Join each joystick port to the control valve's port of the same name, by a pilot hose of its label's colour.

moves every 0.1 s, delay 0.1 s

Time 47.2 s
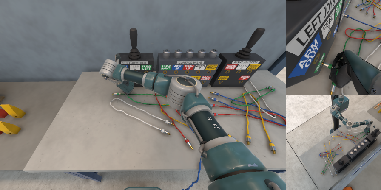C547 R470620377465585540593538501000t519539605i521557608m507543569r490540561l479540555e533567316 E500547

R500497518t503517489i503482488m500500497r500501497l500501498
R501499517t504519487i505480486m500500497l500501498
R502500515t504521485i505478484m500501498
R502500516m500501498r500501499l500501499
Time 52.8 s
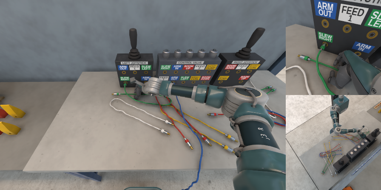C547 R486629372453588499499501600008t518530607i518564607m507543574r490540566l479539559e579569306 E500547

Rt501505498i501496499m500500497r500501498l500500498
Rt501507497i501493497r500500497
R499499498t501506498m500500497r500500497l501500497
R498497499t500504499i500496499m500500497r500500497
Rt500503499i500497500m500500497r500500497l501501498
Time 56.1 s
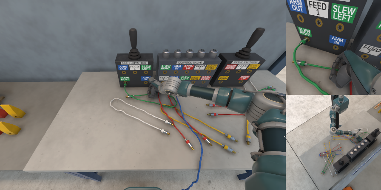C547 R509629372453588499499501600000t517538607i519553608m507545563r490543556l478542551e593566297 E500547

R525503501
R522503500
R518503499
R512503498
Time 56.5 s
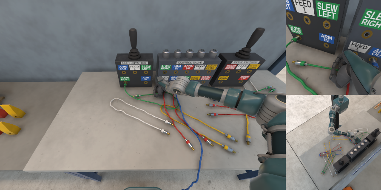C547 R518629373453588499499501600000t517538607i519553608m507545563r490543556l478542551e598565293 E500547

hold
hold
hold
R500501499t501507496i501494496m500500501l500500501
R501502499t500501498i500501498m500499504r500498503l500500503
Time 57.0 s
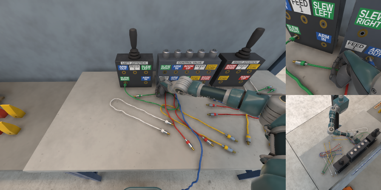C547 R520629373453588499499501600000t517538607i519553608m507545563r490543556l478542551e599564292 E500547

Rt500493499i499510499m499501507r500498507l501498507
R501500498t500490501i498513500m499499509r500498508l501498505
R500493498t500489502i498512501l500499504
R499487499t500493501i499509501m500499504r500499503l500499503
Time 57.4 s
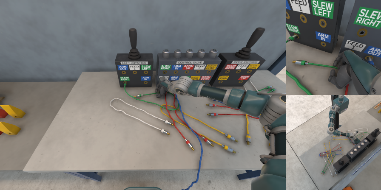C547 R520629373453588498499502600007t517531606i518563607m506544571r490541563l479540557e599564292 E500547

R498485499t500498499i500503500m500500502r500500502
R498486498t500500499i500499500l501500502
R495483498500499500500m500500501r500500501
R490478497500497500500
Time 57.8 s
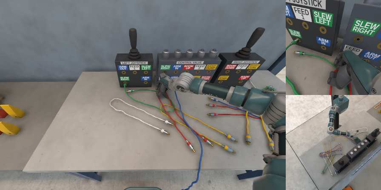C547 R520623373453588498499501600013t517527606i517567608m506544574r490541566l479539559e600562291 E500547

R479474495500491500500
R470476493500487500500
R465488493500486499500
R465500493500489500500
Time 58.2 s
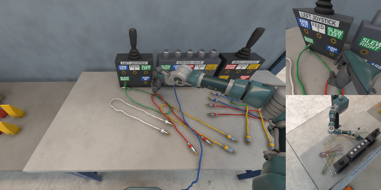C547 R511614371454588492486501599013t517527606i517566608m506543574r490540566l479539560e598558294 E500547

R474508493500494500500
R485509495
R494506497
hold
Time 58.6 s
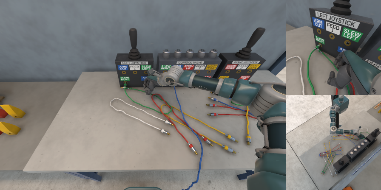C547 R502617369455588488478502598013t517527606i517566608m506543574r490540566l479539560e593559298 E500547

R499500499
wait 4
R498500499
hold
hold
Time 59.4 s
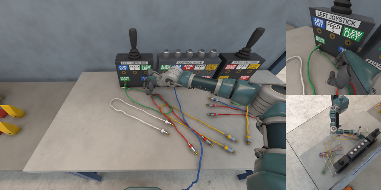C547 R502617369455588488478502598013t517527606i517566608m506543574r490540566l479539560e592560298 E500547

hold
R498500498500508500500
R496501497500516500500
R494502497500526499500
R493503500500534499500
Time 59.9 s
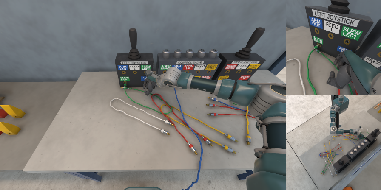C547 R501617369453588493489502599013t517527606i517566608m506543574r490540566l479539560e592560298 E500547

R492503503500538500500
R492504505501539500500
R492505506501539500500
R490508508500537500500
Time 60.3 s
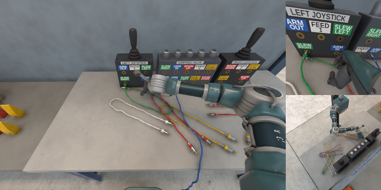C547 R499619371456588517539502592013t517527606i517566608m506543574r490540566l479539560e584566303 E500547

R488512512500527499500
R488516515500517499500
R491517514
R493516510
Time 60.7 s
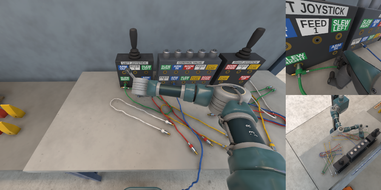C547 R495624376466588533572502569012t517527606i517566608m506543574r490540566l479539560e569571310 E500547

R495512505500500500500
R496508502
R498504500
hold
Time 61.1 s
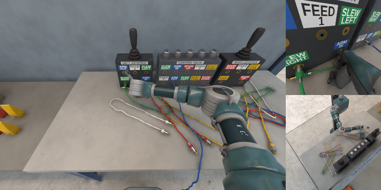C547 R493629380467588534574502568012t517527606i517566608m506543574r490540566l479539560e564574311 E500547

hold
R499501499t500504500i500495500
R499500499
Ri501495500
Rt500503500i501495500
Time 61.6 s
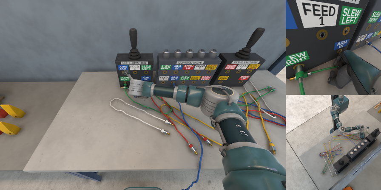C547 R493629380468588534574501568008t517530606i518563608m506543574r490540566l479539560e564574311 E500547

Ri501495500
Rt500502500i500495500
Rt500502500i500495500
Rt500503500i500494500
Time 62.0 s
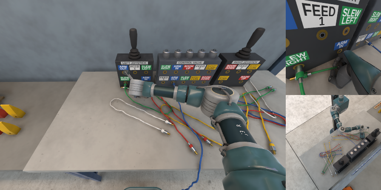C547 R493629380467588534574501568003t517533606i519558608m506543574r490540566l479539560e564574311 E500547

Rt500503500i501494499
Rt500503500i501494499
Rt500503500i501494498
Rt500504500
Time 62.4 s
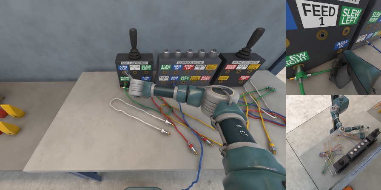C547 R493629380467588534574501568000t517536607i519553608m506543574r490540566l479539560e564574311 E500547

R498502498i500499499
R501503498500498500500t500501499i500498499
R506503498500493500500t500504498i501495497m500500499r500500499l500500499
R513503497499488500500t501506496i502492495m500500497r500500497l500500497
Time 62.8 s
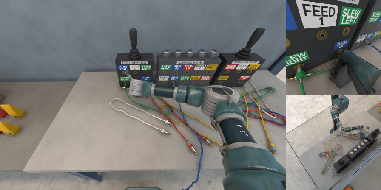C547 R493628380467588534573501568000t517537607i519552609m506543574r490540566l479539560e565574311 E500547

R520503494499485500500t501508496i502492495
R523503491500486500500i501492495m500500497r500500497
R524502489500490500500m500500497r500500497l501501498
R524502487t499509496m500500497l501501498
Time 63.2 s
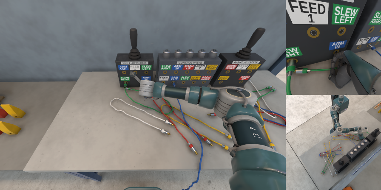C547 R500629378462588527559501580000t519537607i523549608m506543571r490540563l479539557e576572307 E500547

R524502486500500500500m500500497r500500497l501501498
R523503484500504500500i499493495m500500497r500501497l500500498
R521503481499509500500m500500497l500500498
R518503479499514500500m500500497r500501497l500500498
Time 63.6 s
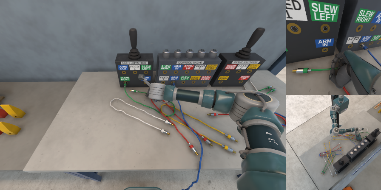C547 R509629373461588527558501581000t518537607i521551608m506544567r490540560l479541554e586571301 E500547

R514504478499517500500m500500497l500501498
R508503478499519500500m500501498r500501498
R501503479499519499500l500501499
R494503480499519499500m500501499r500501499
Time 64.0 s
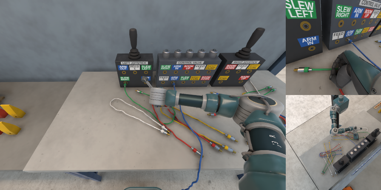C547 R516628366467588534575502566000t517537607i519551608m506544563r490541557l478541552e587573300 E500547

R488503482500519499500r500501499
R484503484500520500500
R480503487499520500500
R478503490499519499500
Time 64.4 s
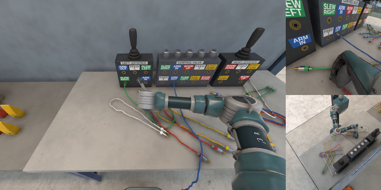C547 R513628360478588542590502543000t517537607i519551608m506545563r490542556l478542551e577577304 E500547

R478503492499519499500r499501500
R478503495500519500500
R480503497499519500500
R482503498499519500500
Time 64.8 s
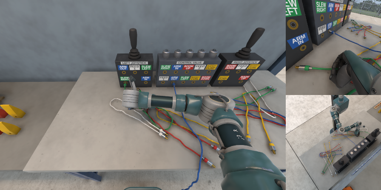C547 R505629358491588546599502516000t517537607i519551608m506545563r490543556l478542551e562582309 E500547

R485502499500520499500
R488502499500517499500
R493502499499509500500
R498502499499503500500
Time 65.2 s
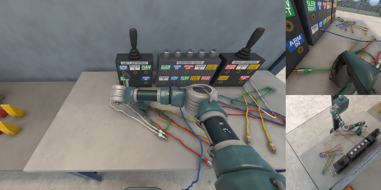C547 R500629358504588548599502490000t517537607i519551608m506545563r489543556l478542551e548574314 E500547

hold
hold
R497502499499502500500
R493502499499507500500
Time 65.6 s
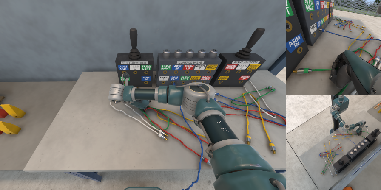C547 R500629358505588547599502487000t517537607i519551608m506545563r489543556l478542551e547573314 E500547

R488502498500512500500
R485502498500514500500
R485502498500513500500
R487502498499509500500
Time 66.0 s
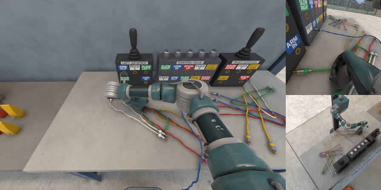C547 R496629357511588546596502473000t517537607i519551608m506545563r489543556l478542551e539570315 E500547

R489502498499505500500
hold
R497502498500501500500
hold
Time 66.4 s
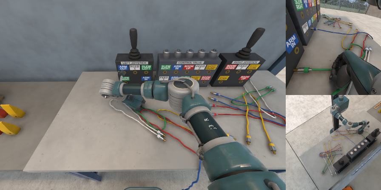C547 R493629357516588544593502464000t517537607i519551608m506545563r489543556l478542551e533568315 E500547

hold
R498499499
Rt501506497i501495496m500500502r500500501e496494501
R498500502500499500500t501498499i500504499m500499505r500498504l501498503
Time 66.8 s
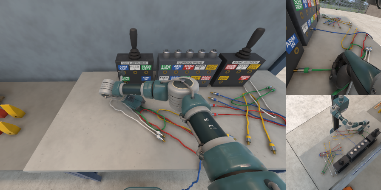C547 R493629357516588545593502463000t517537607i519551608m506545563r489543556l478542551e533568315 E500547

R498500506500497500500t501492500i499513499m500499510r500498508l500499505
R498499512500493500500t501490500i498515500m500499506r500499504l501498507e499500500
R499499515500488500500t500490501r500500502
R499500517500485500500t500495500i499505500m500500504r500500502l501499503
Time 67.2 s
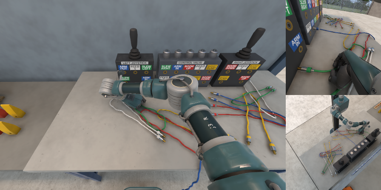C547 R492628360514588545595502468006t517531606i518562607m506543571r490541562l478540556e532566315 E500547

R500500519500483500500t500499500i500501500
R500500522500483500500m500500503r500500502l500500501
R501500526500484500500r500499502
R502500529501490500500r500499502
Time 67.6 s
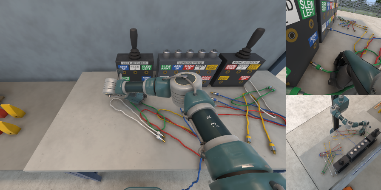C547 R491629368503589546600501491012t514528606i517567608m506543574r490541565l479539559e535564316 E500547

R502500529501496500500t505500501r500499502
R502501522t506500501
R501501514
Rt501500500
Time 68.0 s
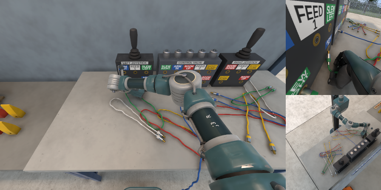C547 R492629379498588547600501501013t518527607i517567608m506543574r490540567l478539560e534563316 E500547

Rt499500500r500500499
hold
hold
R499499499t499503500i500497500
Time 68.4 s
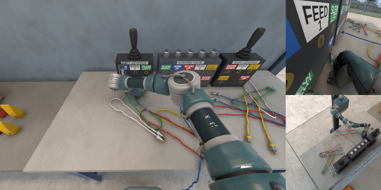C547 R492629380498588547600501501012t518528607i517567608m506543574r490540566l478539560e533563316 E500547

Rt499505500i500495500
R500498499
Rt500503500i501495500
R501499499i501495500
R501500499i501495500
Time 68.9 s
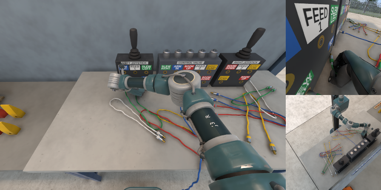C547 R492628380498588547600502500006t517532607i518562608m506543574r490540566l478539560e533563316 E500547

Rt500502500i500495500
Rt500504500i500495500
Rt500504499i501495500
Rt500504499i501494499
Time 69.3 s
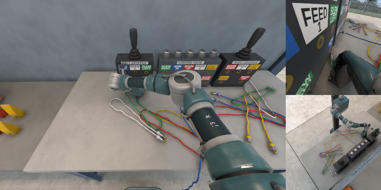C547 R492628380498588547600502500002t517533607i518557608m506543574r490540566l478539560e534563316 E500547

Rt500504499i501494499
Rt500501498i500497498
R499500499500499500500t501505497i501495497m500500498r500500498l500500498
Rt501507496i501493496m500500497r500500497l501500497
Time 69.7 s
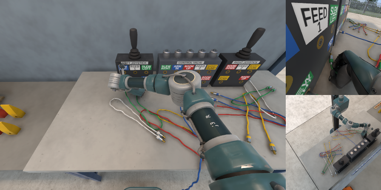C547 R492628380499588547600501500000t517533608i519554609m506543574r490540566l478539560e534563316 E500547

R500499499m500500497
Rt501507496m500500497r500500497l501501497
Rt501508496i501494496m500500497r500500497
Rt501509496i501493496m500500497l500500498
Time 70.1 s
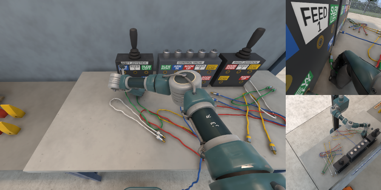C547 R492628380498588547600502501000t517534607i519553608m506543571r490540563l479539556e534562316 E500547

Rm500500497r500500497l500500498
Rm500500497l500500498
R499500499m500500497r500501497l500501498
R499502499i502493496m500500497l500501498
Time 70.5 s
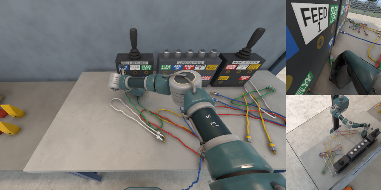C547 R492628380498588547600502501000t516535607i519553608m507543567r490540559l479540553e534562316 E500547

R499503499r500501498
R500503499m500501498r500501499l500501498
R500503498r500501499
R499503495t501508496r500501499
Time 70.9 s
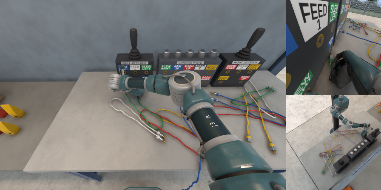C547 R492629380498588547600502501000t517535606i521553608m507544564r490541557l478541551e534563316 E500547

R499503491m500501499r500501499
R499502485r499502499
R499502480
R498502477
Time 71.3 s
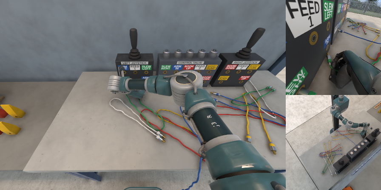C547 R492629376498588547600502501000t518536605i521552608m507545563r490543556l478542551e535563316 E500547

R498502475
R498502475i499493496
R498502478
R499502482
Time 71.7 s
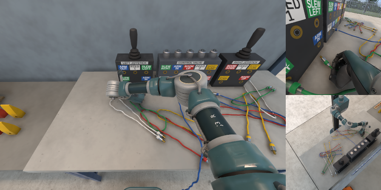C547 R491629367498588547600502501000t517537605i520552608m507545563r489543556l478542551e538563316 E500547

R499503487
hold
hold
hold
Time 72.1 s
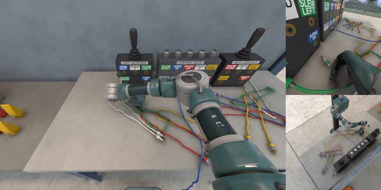C547 R491629363498588547600501501000t517537605i519552608m507545563r489543556l478542551e539563316 E500547

R502503497499497500500
R505503498499491500500
R510503499500485500500
R514502501500482500500
R515502503500481500500
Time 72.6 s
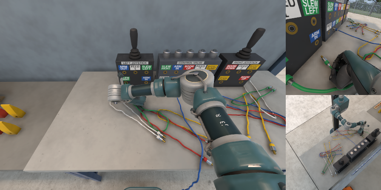C547 R493629363493588546599501513000t517536605i519552608m507545563r489543556l478542551e545561317 E500547

R513503505500482501500
R510502506499484500500
R506502506499487500500
R503502505500491500500
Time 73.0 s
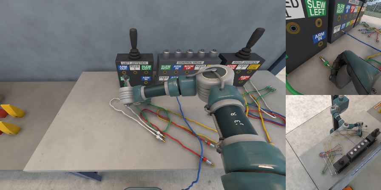C547 R497629366481588543593502537000t517536605i519552608m507545563r489543556l478542551e556557316 E500547

hold
hold
hold
hold
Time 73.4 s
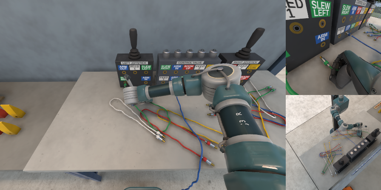C547 R498629367478588542589502545000t517536605i519552608m507545563r489543556l478542551e558556315 E500547

R500502502500498500500
R501502507499495500500
R503502510499495500500
R503502510500496500500
R502502506
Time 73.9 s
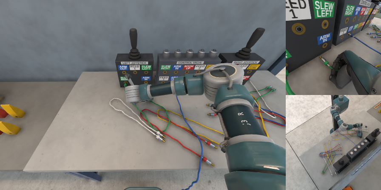C547 R499629370476588540587502549000t517536605i519552608m507545563r489543556l478542551e560555315 E500547

R501502503500499500500
hold
hold
R499499499500501500500
